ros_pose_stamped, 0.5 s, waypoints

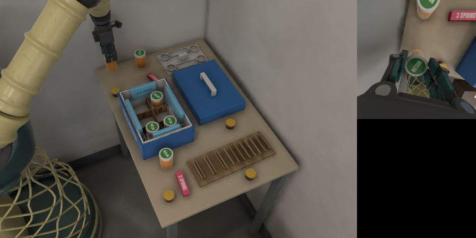R 598 203 134, 1 0 -100, -11 -99 0, 50. Base. Camera 278 -939 1161, 31 52 -79, 86 -51 0
pose: {position: {x: 0.5982, y: 0.2034, z: 0.1339}, orientation: {x: -0.998, y: 0.056, z: -0.007, w: 0.001}}
gripper: {position: 0.0505}
base: {forward: 0.0000, left: 0.0000, turn_left: 0.000}

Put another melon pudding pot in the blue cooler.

pose: {position: {x: 0.6032, y: 0.0330, z: 0.2152}, orientation: {x: -0.998, y: 0.055, z: -0.006, w: 0.000}}
gripper: {position: 0.0407}
